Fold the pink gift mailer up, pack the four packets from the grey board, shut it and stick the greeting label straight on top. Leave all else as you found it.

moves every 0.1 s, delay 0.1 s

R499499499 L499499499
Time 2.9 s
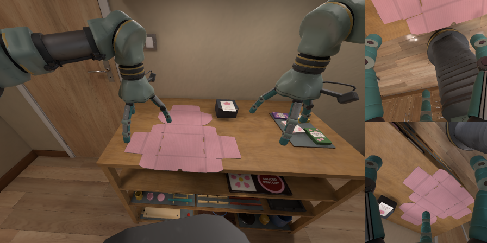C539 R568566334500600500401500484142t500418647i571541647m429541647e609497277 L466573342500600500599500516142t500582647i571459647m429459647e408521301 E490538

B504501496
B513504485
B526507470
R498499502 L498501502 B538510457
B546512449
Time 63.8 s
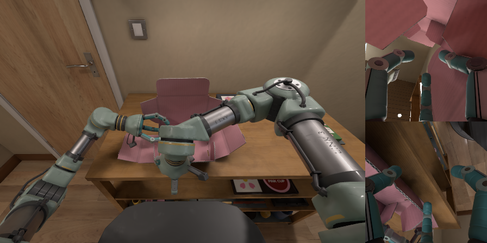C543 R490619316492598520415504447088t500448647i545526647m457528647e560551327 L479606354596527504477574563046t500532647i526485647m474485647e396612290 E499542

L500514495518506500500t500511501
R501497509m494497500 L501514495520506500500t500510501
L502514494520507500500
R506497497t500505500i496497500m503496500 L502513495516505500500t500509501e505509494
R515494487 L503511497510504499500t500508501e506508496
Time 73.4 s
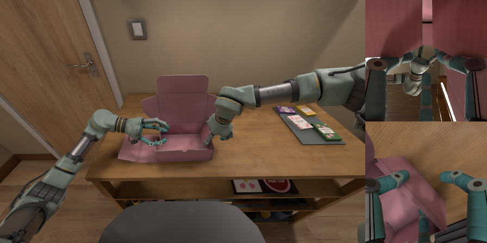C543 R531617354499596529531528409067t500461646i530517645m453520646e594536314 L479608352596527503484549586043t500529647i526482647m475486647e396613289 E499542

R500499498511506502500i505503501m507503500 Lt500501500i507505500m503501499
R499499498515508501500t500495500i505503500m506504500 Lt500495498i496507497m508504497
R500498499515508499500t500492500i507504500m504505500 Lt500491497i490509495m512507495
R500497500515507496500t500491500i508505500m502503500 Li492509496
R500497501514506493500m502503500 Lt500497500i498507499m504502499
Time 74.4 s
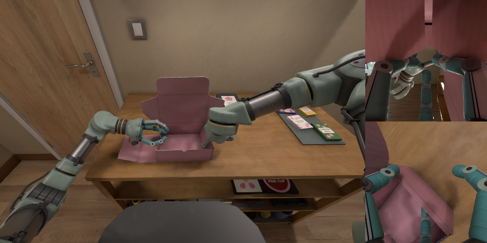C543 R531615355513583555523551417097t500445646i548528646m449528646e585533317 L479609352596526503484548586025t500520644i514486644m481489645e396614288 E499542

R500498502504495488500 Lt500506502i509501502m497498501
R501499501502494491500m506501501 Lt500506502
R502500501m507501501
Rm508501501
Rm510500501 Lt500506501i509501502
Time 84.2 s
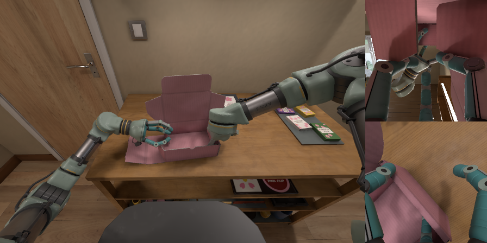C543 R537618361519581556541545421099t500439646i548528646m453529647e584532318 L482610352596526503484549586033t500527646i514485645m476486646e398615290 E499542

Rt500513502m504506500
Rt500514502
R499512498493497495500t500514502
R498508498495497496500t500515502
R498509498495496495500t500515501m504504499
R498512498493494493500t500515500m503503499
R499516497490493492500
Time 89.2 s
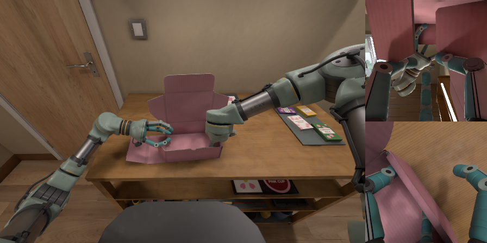C543 R536622360520583552551536422094t500446647i548528646m453528647e581532318 L483610351597526503484549586034t500526646i514483645m476486646e398615288 E499542

Rt500504500m497500500
R501498497496499498500t500501500i503501500m494501500
R499493493492497495500t500499500m494502500
R498486491495497495500t500499500m494503500
R497480493505498499500t500498500m497502500
R498471495512499504500t500497499m501500500
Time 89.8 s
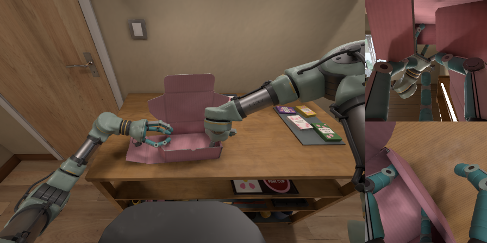C543 R536621359522585547554529421100t500445647i551529646m447529647e579530318 L483610351596526503484549586034t500526646i514483645m476486646e398615288 E499542

R499462496512498509500t500496499
R500455495505496511500m502500500e530478479
R500453494498495512500t500501500i498499500
R498462495495500511500t500505500i495497500m505498500
R495477496495508510500m504498500 Li509501501
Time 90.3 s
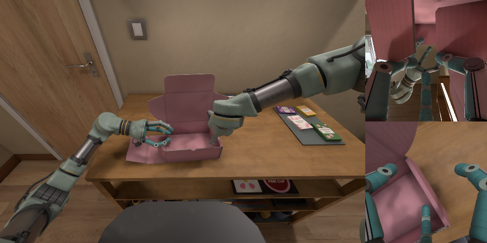C543 R535606357512582556554542427102t500442646i551529646m448530647e587522312 L483610351596526503484549586034t500526646i514483645m476486646e398615288 E499542

R491490498496517509500i496498500m504498500 L505502499t500502500m499500500
R490498499496522508500m504498500 L510499500t500504501i511501502m498499500
R489500499496524508500t500501500 L514494500t500505500i512500502m497498500
R489500499496524508500t500502500 L514488499t500502500i510501502m500500501
R490500498496524508500t500504500i492496500m507496500 L506481498501499500500t500500501i508500502m501500500
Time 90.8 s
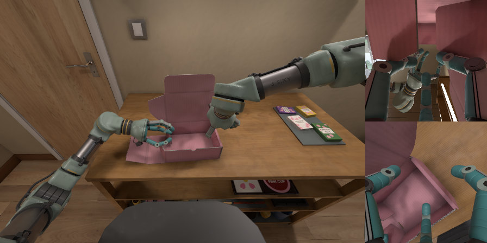C543 R532601356512586549533543416091t500447646i546526646m454527647e587521311 L484610351596526503484549586037t500528646i516484645m475486646e399615288 E499542

R490500498496524508500t500501500i499499500m501499500 L493474497500498501500t500499500i502504501m502502499
R490500498496524508500 L479475497496495504500t500492498i491508497m510506496
R490500499496524508500i503502500 L470482496492492508500t500499500i501501500m500501500
R489500499496524508500m498501500 L467490496488489512500m498499501
R490500499497524508500 L468495495486487514500
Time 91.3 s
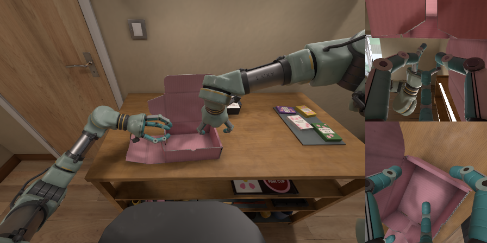C543 R528602355516591539498540408086t500448646i544525646m456525647e582524314 L481602350595530506479551584030t500525645i519489645m480489645e395611289 E499542

R490500499497524508500e489506506 L470498495485486515500m498498501
R491500499496524508500 L471499495485485515500
R491500499496524508500 L471499496485486515500
R491500499496524508500 L471499496485486515500e483477500
R490500499496524508500 L471500497485486515500
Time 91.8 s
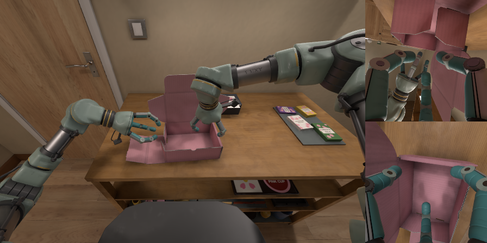C543 R524602355518594528464533413088t500448646i545526646m455526647e578526317 L469602349585550515454559566039t500528647i524486646m476486647e384602286 E499542

R491500499497524508500 L472500496485486515500
R491500499497524509500 L473500497485486516500
R491501498497524509500 L475500496485486516500
R491501499496523509500 L476500497485486516500
R491502499496523508500 L478500497485486515500
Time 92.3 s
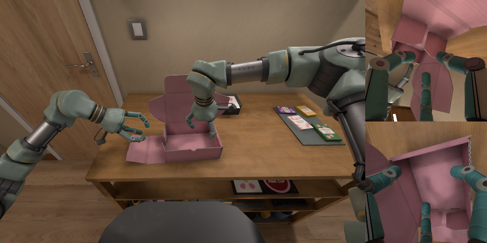C543 R520603355514597518434523428088t500448646i545526646m455526647e576530319 L457603348570569518431559543040t500528647i524486646m476486647e379593287 E499542

R491503499496524508500 L479501498485486515500
R492503498496524508500 L480501498485486515500
R491504498496524508500 L482502497485486515500
R492506498496524508500 L483503497485485516500
R492509499497524508500 L485506497485485516500
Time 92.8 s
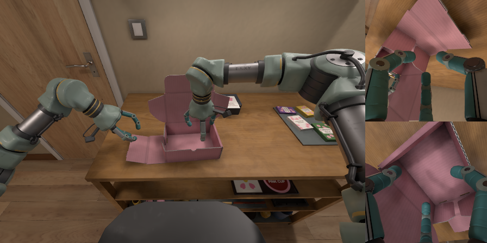C543 R516604354508599509413511453088t500448646i545526646m455526647e575535320 L448605348551585513414549516040t500528647i524486646m476486647e377583290 E499542

R492513499497524508500 L486510498485486515500
R493522499497521508500 L490518499488489512500
R495535499498516506500 L495527499492493508500
R497546498498510504500 L500526499496496505500
R499552498 L501518498
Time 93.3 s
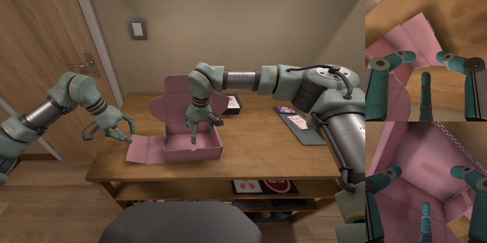C543 R512611354499600503402500481088t500448646i545526646m455526647e576544322 L442610347533594504406533493040t500528647i524486646m476486647e379578295 E499542

R500547498 L501507499
R501536498
R501525499
R501519499
R501514499
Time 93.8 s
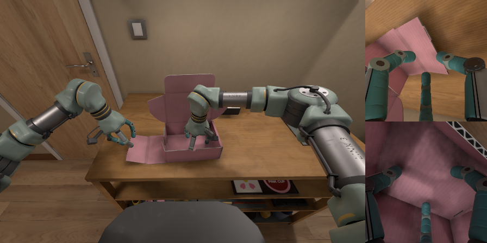C543 R512629354498600502401498485088t500448646i545526646m455526647e576556323 L442615347531595503405531491040t500528647i524486646m476486647e379580294 E499542

hold
Ri500501502
hold
hold
Rt500501501
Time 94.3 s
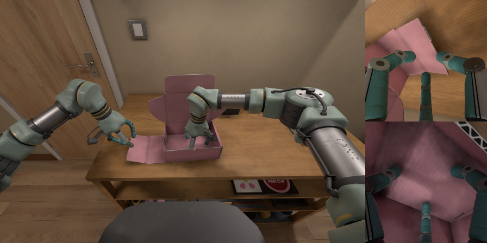C543 R512629355498600501401499485088t500447646i545525645m455526647e575557324 L442615347531595503405531491040t500528647i524486646m476486647e380580295 E499542

hold
Ri500502502
L502499500
Rt500501501i500502503
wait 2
Ri500503502
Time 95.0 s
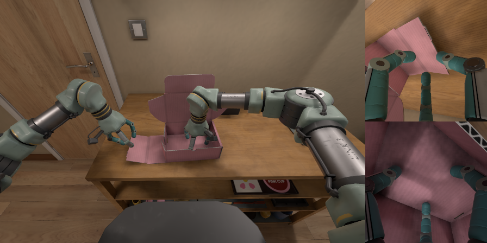C543 R512629355498600501401499485088t500448647i545525647m455526647e575557324 L442615348531595503405531491040t500528647i524486646m476486647e380580296 E499542

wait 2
L509495497501500492500t500495500i496502500m504503500
L517492494501500484500
Rt500501500i500504502 L525490491502500477500t500496500i496502500
L527489489502500475500t500497499i496502499m504503498
L528489489503501474500t500499500i499501500m501500500
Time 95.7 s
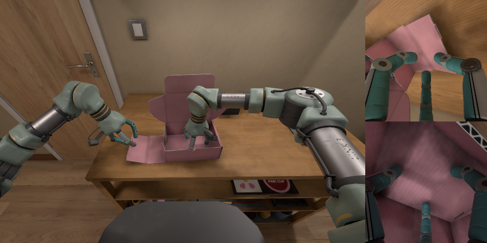C543 R512629355498600501401498485088t500448647i545525647m455526647e575557324 L446614346543590504410543491031t500523647i521488646m479488647e379584293 E499542

L528489489503501474500t500501500
Ri501504501 L528489489503501474500
L529490490502500474500t500501500
L530492490502500475500e515540485
L532495492502500478500
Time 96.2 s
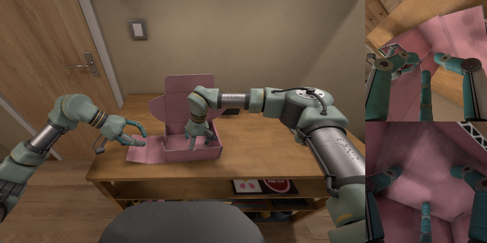C543 R512629355498600501401498485088t500448647i545526647m455526647e575557324 L458609342571570506430571494030t500523647i520488646m480488647e380597286 E499542

L532501496501500484500
Ri501504502 L532507500501500490500
L531510504
Ri501505502 L531510506
L531507508500500500500
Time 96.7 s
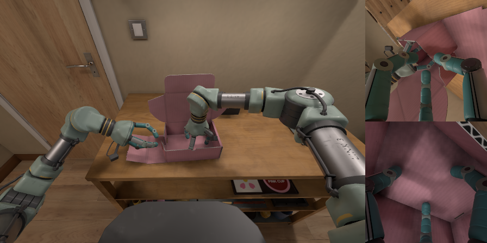C543 R512629355498600501401498485088t500448647i545526646m455526647e575557324 L470609341585553507447585496030t500523646i520488646m480488647e387609283 E499542

L532504509
L533501506
L533500501
L532499494
L529499489
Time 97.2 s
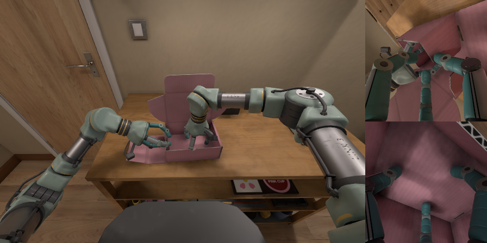C543 R512629355498600501401498485088t500448647i545526647m455526647e575557324 L483611343585553507447585496030t500523646i520488646m480488647e396612289 E499542

hold
L506499496
L491499504t500499500
L479499509
L466497507
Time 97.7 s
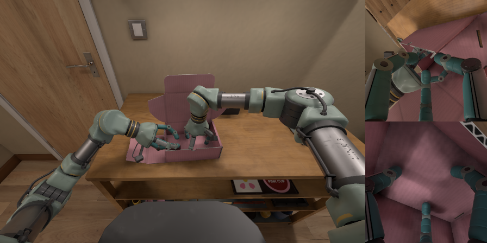C543 R512629355498600501401498485088t500448646i545526647m455526647e574557324 L489611341585553507447585496030t500523646i520488646m480488647e399614290 E499542

L458495503500500502500t500505500i504498500m496498500
Rt500500501 L455492502499500508500
Ri502505501 L457491503498500516500m496498500
L461490506498500522500i502499500
L464491507498500525500
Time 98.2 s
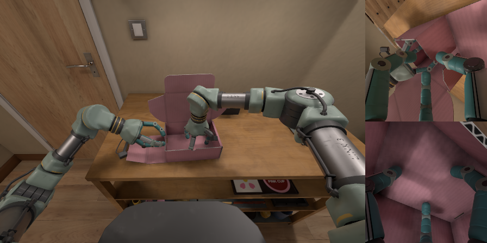C543 R512629355498600501401498485088t500448647i545526647m455526647e575557324 L474609343581558507442581495038t500527646i523487646m477487647e389607288 E499542

L465491508498500526500
L466491508498500526500
L466491508497500526500
Rt500499500 L466493508497500526500
L463500507497500525500
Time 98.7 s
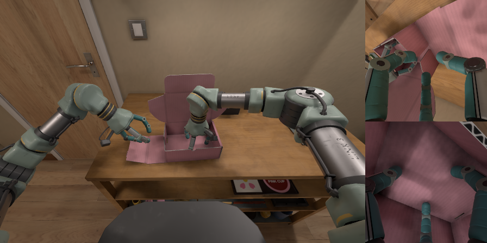C543 R512629355499600501401499485088t500448647i545526646m455526647e575557324 L459607346557582505418557493039t500528646i524486646m476486647e383588296 E499542

L462509506498500523500
L466520503499500517500
L474526501
L484522500
hold
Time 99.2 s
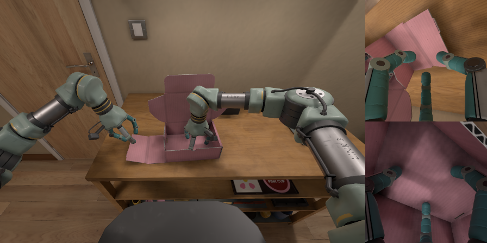C543 R512629355498600501401499485088t500448646i545526646m455526647e575557324 L444611348532595503406532492039t500528646i524486646m476486647e380577297 E499542

Ri502506502 L498504500
hold
hold
hold
L500510499500500499500
L499520498500499497500
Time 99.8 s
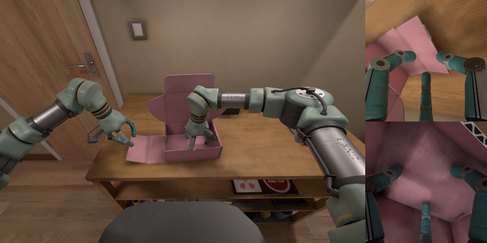C543 R512629355498600501401498485088t500448646i545526646m455526647e575557324 L442615348531595503405531492039t500528646i524486646m476486647e379578296 E499542

L499530498500499495500
L501531498501499493500
L508522500501500490500
L516510501501500487500
L520496502501500488500
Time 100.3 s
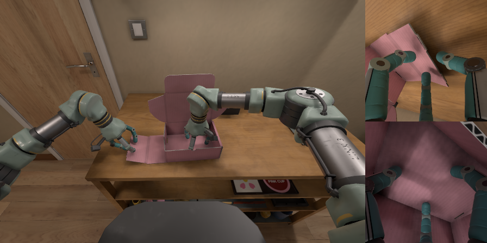C543 R512629355498600501401498485088t500448646i545526646m455526647e575557324 L442625348537593503408538491039t500528646i524486646m476486647e378586292 E499542

L520487501501500491500
Ri503507502 L517480501501500494500e508505506
L517477501e508500509
Rt500499501 L518474502500500501500
L520471502499500507500
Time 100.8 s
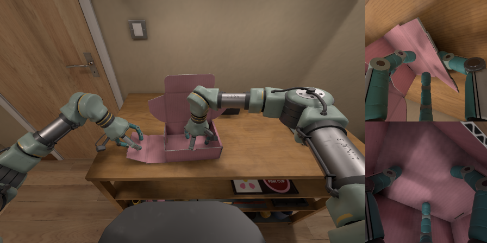C543 R512629355498600501401498485088t500448646i545526647m455526647e575557324 L449621348549587504413549492040t500528646i524486646m476486647e380589292 E499542

L525467502499500514500
L531465502498500520500
Ri503507501 L537466503498500523500
L541469504498500524500
Rt500499500 L543474504498500522500t500498500
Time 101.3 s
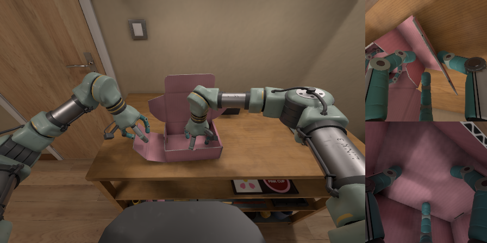C543 R512629355498600501401498485088t500448647i545526647m455526647e575557324 L459609349533594503406533491040t500529647i524486646m476486647e390577305 E499542

Ri503507501 L544478504499500519500
L545482504499500515500t500497500
Ri503507501 L545485504499500511500t500497499
L542489503
L538493503
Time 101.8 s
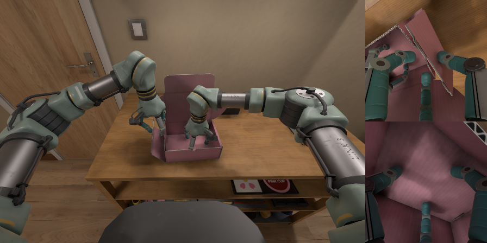C543 R512629355498600501401498485088t500448647i545526647m455526647e575557324 L475600351508600501401508491040t500528647i524486646m476486647e410561319 E499542

Rt500498500 L526496502
L512498501t500503500i503498500m496498500
L492497499501500498500t500505500i504497500
L475494497501500496500i503498500
Rt500497501 L460492496501500492500t500512499i509495500m491495500
